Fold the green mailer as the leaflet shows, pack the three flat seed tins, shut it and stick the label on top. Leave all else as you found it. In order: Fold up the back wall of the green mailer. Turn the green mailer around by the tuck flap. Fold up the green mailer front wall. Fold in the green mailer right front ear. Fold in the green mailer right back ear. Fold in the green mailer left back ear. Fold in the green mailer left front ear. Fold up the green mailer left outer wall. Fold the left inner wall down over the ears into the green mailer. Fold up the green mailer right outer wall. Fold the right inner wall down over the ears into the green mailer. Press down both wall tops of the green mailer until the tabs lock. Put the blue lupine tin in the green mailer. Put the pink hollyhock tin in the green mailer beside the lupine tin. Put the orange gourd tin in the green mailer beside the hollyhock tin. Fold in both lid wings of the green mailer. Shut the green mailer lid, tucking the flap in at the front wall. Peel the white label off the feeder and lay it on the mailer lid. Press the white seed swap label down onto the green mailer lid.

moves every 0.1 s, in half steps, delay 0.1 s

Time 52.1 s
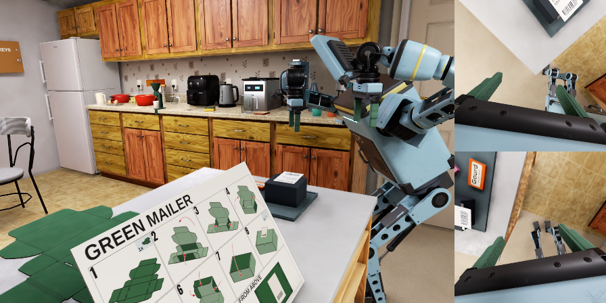C514 R568563583500600500501500600110e581532655 L609546504499600500500500600110e675514470

B515479514
B517477516
B518476517
B519474518
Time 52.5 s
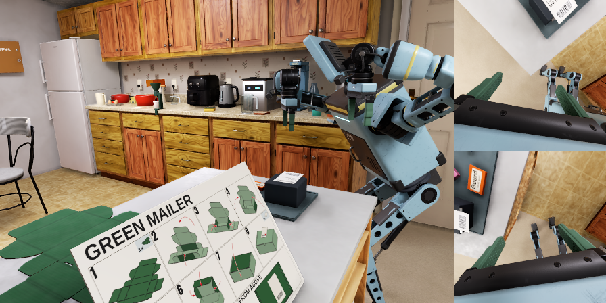C514 R562562588500600500496500600110e572532660 L606546511499600500496500600110e674514480

B520473519
B522471520
B523470520
B524469521
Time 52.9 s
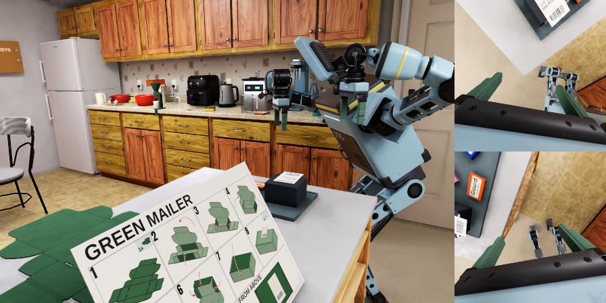C514 R554562593500600500490500600110e559532666 L603546519499600500490500599110e672514492

B525467523
B526466524
B526465524
B527464525
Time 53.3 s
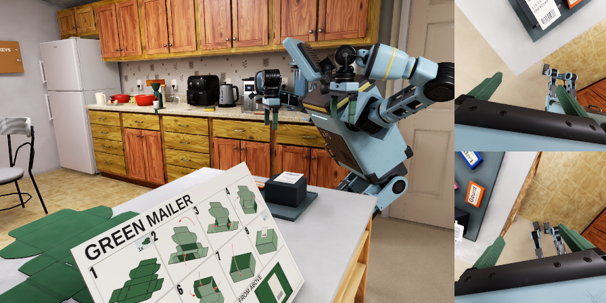C514 R544562599500600500483500599110e544532672 L598546528499600500483500599110e669514506

B528464526
B528463526
B529462526
B529461527
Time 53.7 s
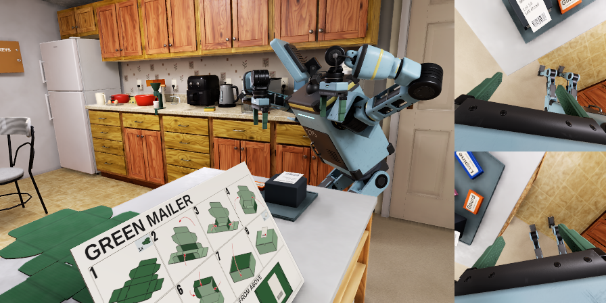C514 R532562604500600500475500597110e526532677 L591546538499600500475500597110e664514522

B530461527
B530461527
B530461527
B530460528
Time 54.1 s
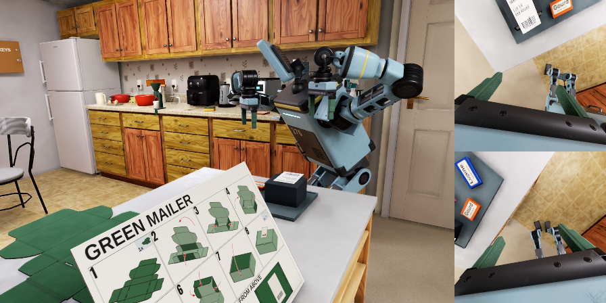C514 R519562608500600500467500595110e508532680 L584546547499600499467500594110e657514537

B531460528
B531460528
B530460527
B530461527
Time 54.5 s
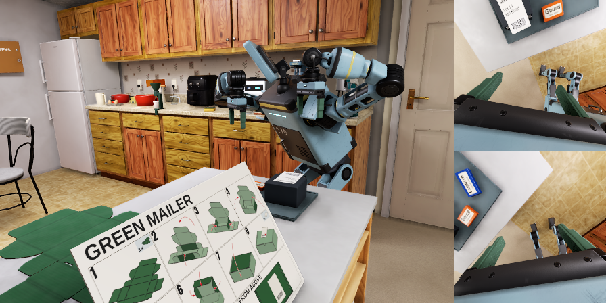C514 R505563612500600500459500591110e488532683 L575546557499600499459500591110e650514553

B529462527
B529462527
B529462526
B528463526
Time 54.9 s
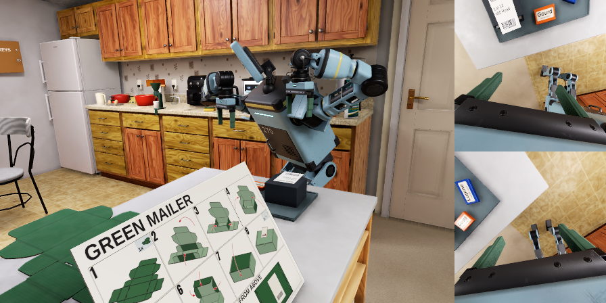C514 R493562614500600500452500588110e469532683 L567546565499600499452500588110e641514567

B527464525
B527464525
B526465524
B525467523
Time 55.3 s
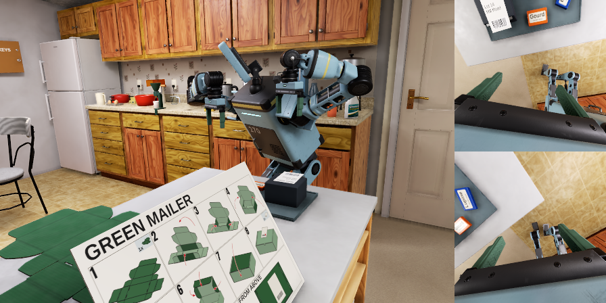C514 R480562615500600500446500584110e452532683 L558546572500600499445500584110e632514580

B524468522
B524469521
B523470521
B521472520
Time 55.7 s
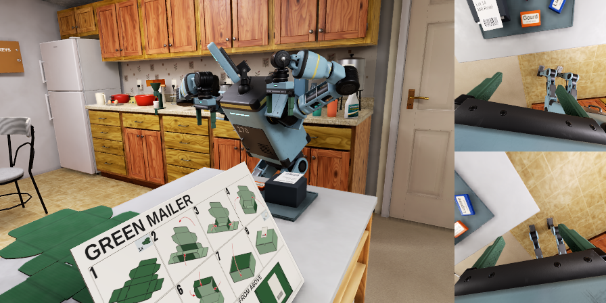C514 R470562616500600500440500580110e437532681 L550546577500600499440500580110e623514590

B520474518
B519475517
B517476516
B516478515
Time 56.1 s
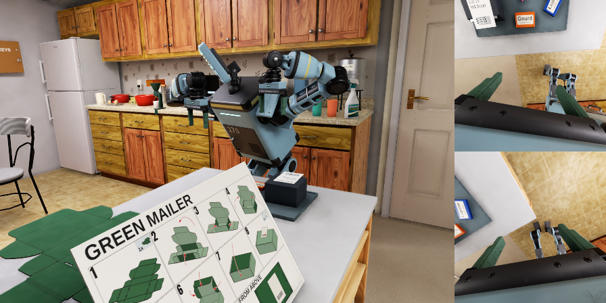C514 R461563615500600500436500577110e425532679 L543546581500600499436500577110e615514598

B515480514
B514482513
B512484511
B510486510
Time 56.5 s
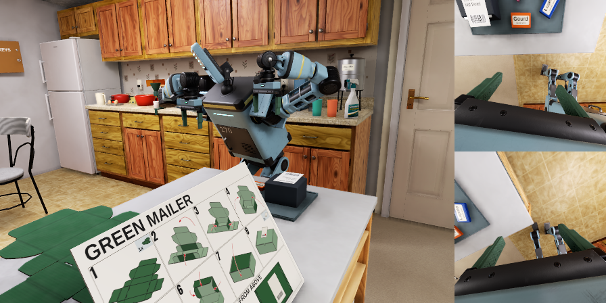C514 R454563615500600500433500574110e416532677 L538546584500600499433500574110e610514603

B509487509
B508489507
B506492506
B505494504
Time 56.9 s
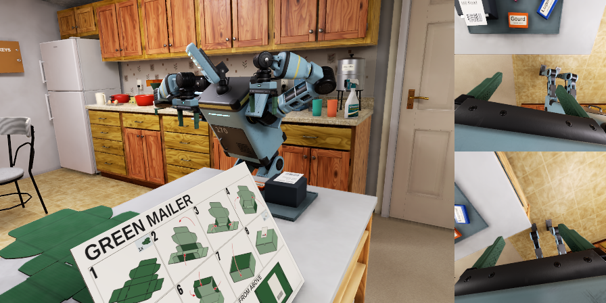C514 R451563614500600500431500573110e411532675 L535546586500600499431501572110e606514607

B503495503
hold
B501499501
B501498502
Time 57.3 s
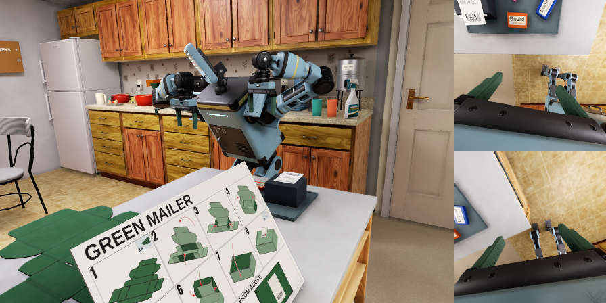C514 R450562614500600500431500572110e409532675 L534546586500600499431500572110e605514607

B502496505
B504493508
B505490511
B506488514
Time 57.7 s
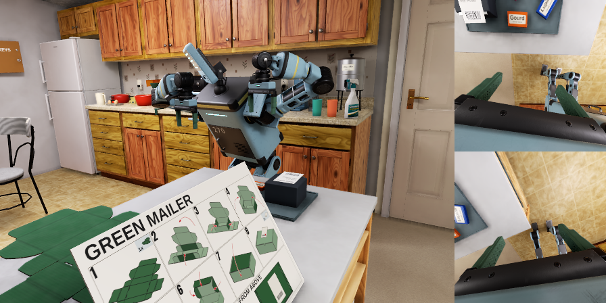C514 R449562614500600500429500571110e407532674 L534546587500600499429500570110e605514611

B507486516
B508484518
B508481521
B510479523
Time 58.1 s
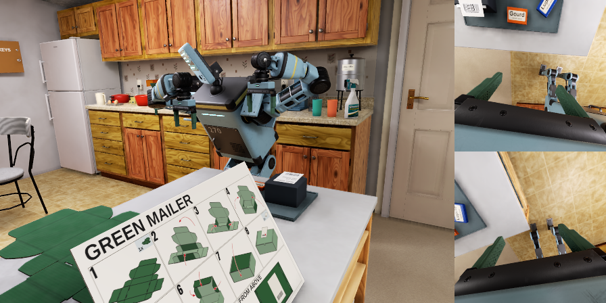C514 R447563613500600500425500567110e402532670 L534546591500600499425500566110e603514618

B511477525
B512476528
B513474530
B514472532
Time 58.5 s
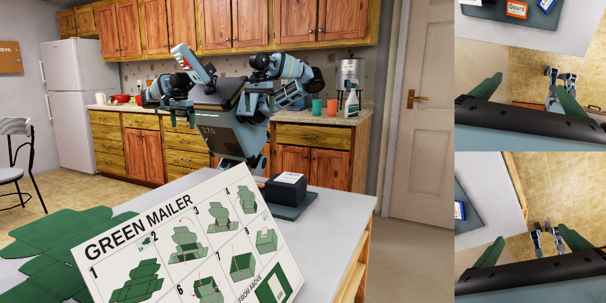C514 R444562611500600500420500560110e395532665 L532546597500600499420500560110e599514630

B515471534
B515469535
B516467537
B517466538
